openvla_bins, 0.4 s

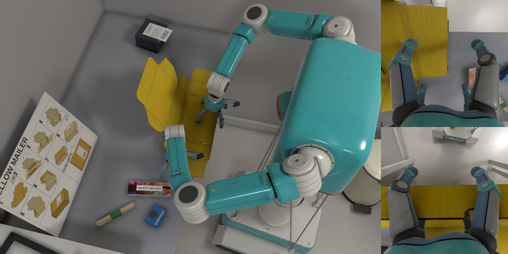R 90 -54 1752, -6 51 86, -84 44 -31, 123, tips 0 -68 123, 68 0 123, 0 69 123, -69 0 123. L -48 151 1598, 3 58 81, 54 68 -50, 123, tips 0 68 123, 69 0 123, 0 -68 123, -68 0 123. Base. Camera 2283, 2 -51 -86

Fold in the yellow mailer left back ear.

128 128 128 128 128 128 250 128 128 128 128 128 128 128 128 128 129 128 128 101 116 134 131 150 112 249 128 128 128 127 128 128 128 128 128 128 128 128 128 128 128
